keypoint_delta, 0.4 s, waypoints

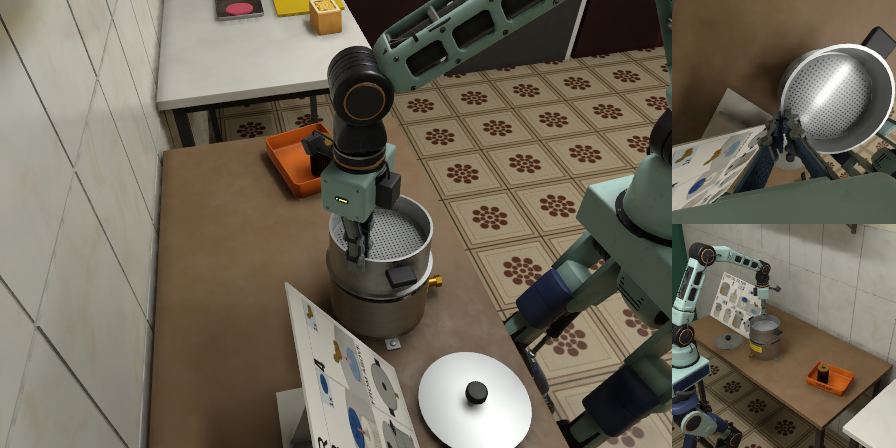R 15 569 510, 0 100 0, 47 0 88, 3. Camera 761, -2 70 72, 100 3 0

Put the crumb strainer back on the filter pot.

R501516500502499504498499496
